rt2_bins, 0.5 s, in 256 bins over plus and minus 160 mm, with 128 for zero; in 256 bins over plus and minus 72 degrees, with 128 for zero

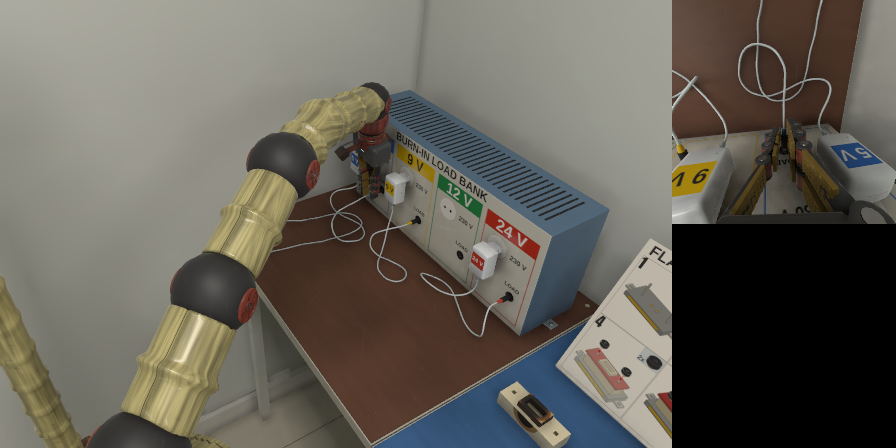R 823 388 88, 18 11 -98, 16 98 14, 9. Base. Camera -22 -417 883, 53 59 -62, 75 -66 1

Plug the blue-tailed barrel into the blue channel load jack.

0 131 128 129 128 128 128 255 128 128 128
